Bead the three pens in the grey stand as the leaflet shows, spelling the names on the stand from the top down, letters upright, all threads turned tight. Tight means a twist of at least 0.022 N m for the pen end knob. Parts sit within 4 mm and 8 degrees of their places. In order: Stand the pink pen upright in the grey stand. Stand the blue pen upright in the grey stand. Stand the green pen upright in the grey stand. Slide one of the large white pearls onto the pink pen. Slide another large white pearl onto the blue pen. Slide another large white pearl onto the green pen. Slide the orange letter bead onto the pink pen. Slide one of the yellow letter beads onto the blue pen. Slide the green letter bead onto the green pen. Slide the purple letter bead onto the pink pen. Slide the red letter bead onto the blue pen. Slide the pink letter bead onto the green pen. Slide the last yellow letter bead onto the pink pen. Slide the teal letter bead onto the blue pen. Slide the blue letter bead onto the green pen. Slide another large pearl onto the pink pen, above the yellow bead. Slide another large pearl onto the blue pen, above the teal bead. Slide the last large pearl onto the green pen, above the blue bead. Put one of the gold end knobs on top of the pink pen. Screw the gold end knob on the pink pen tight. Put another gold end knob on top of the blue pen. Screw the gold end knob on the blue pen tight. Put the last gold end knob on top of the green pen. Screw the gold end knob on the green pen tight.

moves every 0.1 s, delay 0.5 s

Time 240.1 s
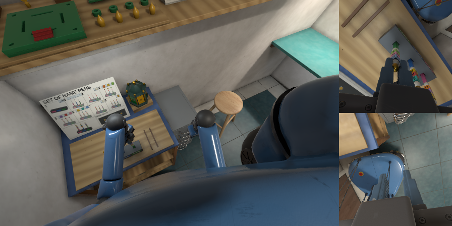C560 R534684322497600509594500535028e551649241 L446691316501600500448500414012e446651238

hold
hold
hold
hold
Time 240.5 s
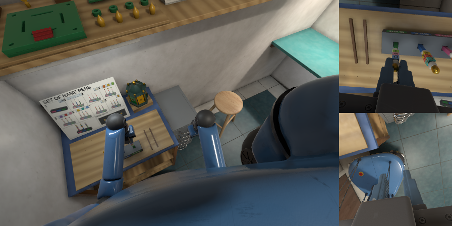C560 R534684322497600509594500535028e551649241 L446691316500600499404500473012e446651239

hold
L500500499500483500500
L500500499500465500500
L500500500500453500500
L500500500500446500500
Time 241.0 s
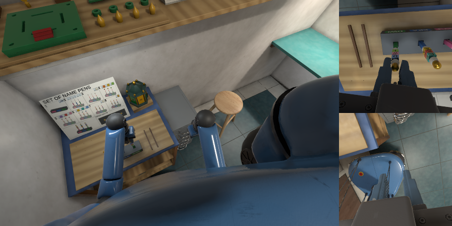C560 R534684322497600509594500535028e551649241 L446691316500600499402500480017e446651239

L500500500500443500500
L500499500500443500500
L500499500500443500500
L500500500500443500500
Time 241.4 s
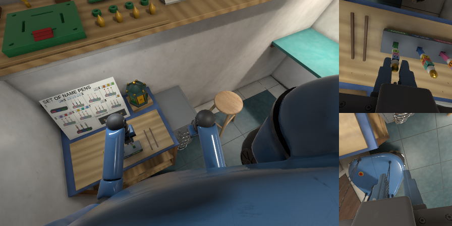C560 R534684322497600509594500535028e551649241 L446691316501600500415500447017e446651238

L500500500500442500500
L500500500500442500500
L500500500500442500500
L500500500499443500500
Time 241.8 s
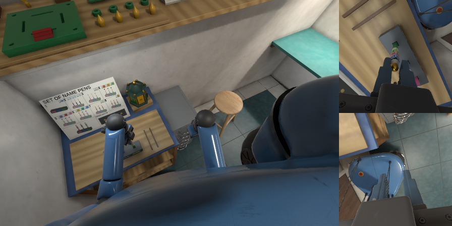C560 R534684322497600509594500535028e551649241 L446691316501600500484500401017e446651238

L500499500499443500500
L500499501500442500500
L500500500501443500500
L500500500500443500500
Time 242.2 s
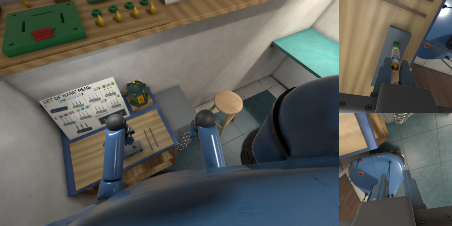C560 R534684322497600509594500535028e551649241 L446691316500600501566501425017e446651238

L500500500500443500500
L500500500500442500500
L500500499500442500500
L500499500500443500500
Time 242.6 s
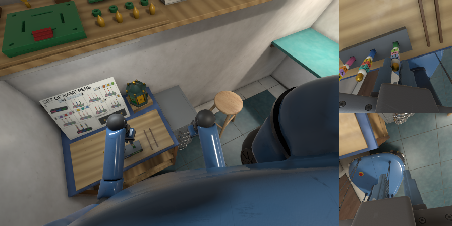C560 R534684322497600509594500535028e551649241 L446691316500600500600500503017e446651238

L500499500500443500500
L500500500500443500500
L500500499500442500500
L500500499501442500500
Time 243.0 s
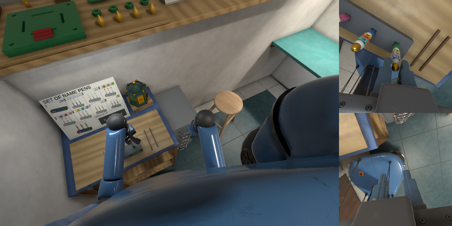C560 R534684322497600509594500535028e551649241 L446691316499600500562501579017e446651238

L500500500501443500500
L501500500500444500500
L501500500500450500500
L500500500500459500492
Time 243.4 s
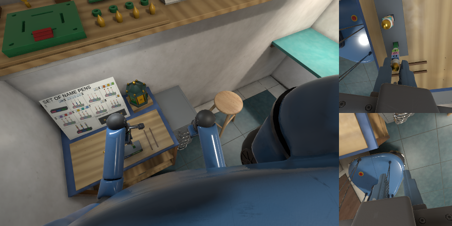C560 R534684322497600509594500535028e551649241 L446691316499600499480501598017e446651239

L500499500500476500500
L500499500
hold
hold
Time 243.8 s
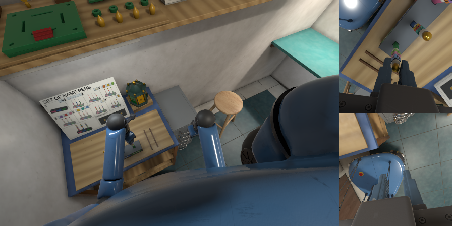C560 R534684322497600509594500535028e551649241 L446691316500600500413500549017e446651239

hold
L500500500500503500500
L500500500500517500497
L500500500500533500500
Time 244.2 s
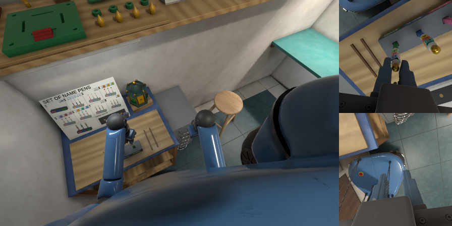C560 R534684322497600509594500535028e551649241 L446691316500600500402500521013e446651239

L500500500500546500500
L500500500500554500500
L500500500500557500500
L500500500500557500500
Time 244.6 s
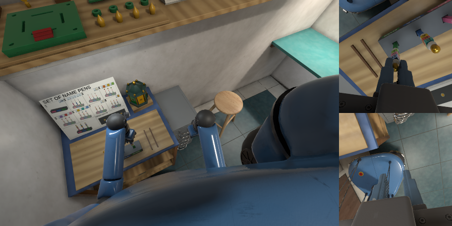C560 R534684322497600509594500535028e551649241 L446691316500600500404500527012e446651239

L500500500500557500500
L500500500500558500500
L500500500500558500500
L500500500500557500500
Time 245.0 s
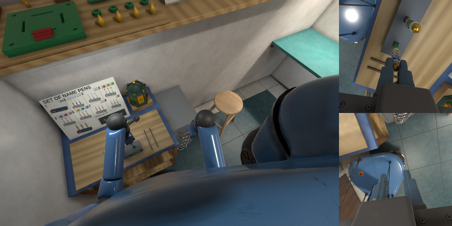C560 R534684322497600509594500535028e551649241 L446691316500600500445500584012e446651239

L500500500500557500500
L500500500500558500500
L500500500500558500500
L500500500500557500500
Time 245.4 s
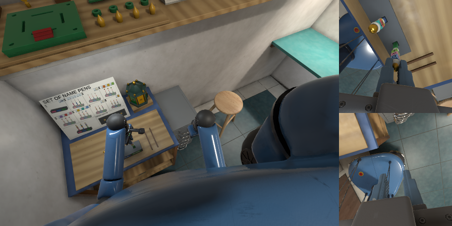C560 R534684322497600509594500535028e551649241 L446691316499600500529500596012e446651238

L500500500500557500500
L500500500500557500500
L500500500500557500500
L500500500500557500500
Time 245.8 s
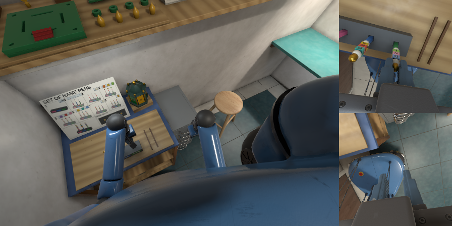C560 R534684322497600509594500535028e551649241 L446691316500600500592500539012e446651238

L500500500500558500500
L500500500500558500500
L500500500500557500500
L500500500500557500500
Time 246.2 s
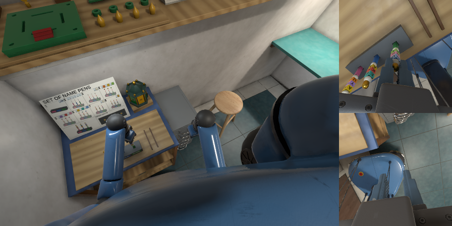C560 R534684322497600509594500535028e551649241 L446691316500600501589500455012e446651238

L500500500500558500500
L500500500500558500500
L500500499500557500500
L500500499500556500500
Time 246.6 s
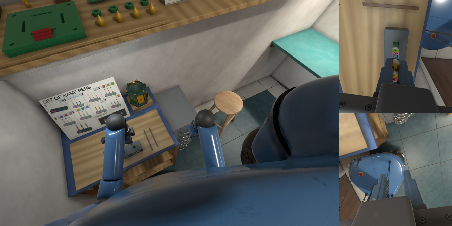C560 R534684322497600509594500535028e551649241 L446691316500600500522500402012e446651238

L500500500500550500500
L500500500500541500505
L500500500500524500500
hold
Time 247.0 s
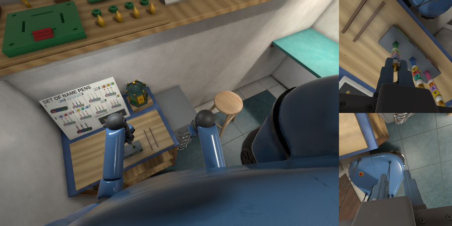C560 R534684322497600509594500535028e551649241 L446691316500600500439500421012e446651239

hold
hold
hold
L500499500500483500500
